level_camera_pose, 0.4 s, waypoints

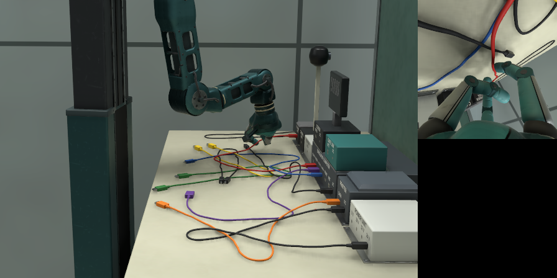R 177 451 1862, 2 75 67, -31 -63 71, 32, tips 0 29 107, 19 11 152, -19 11 152. Base. Camera 480, 0 23 97, 100 -1 0
R544613716502575567469437571032t500500500i500500500m500500500 B500500500

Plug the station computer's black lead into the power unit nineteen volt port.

R532609722485577563481436574032i500500499
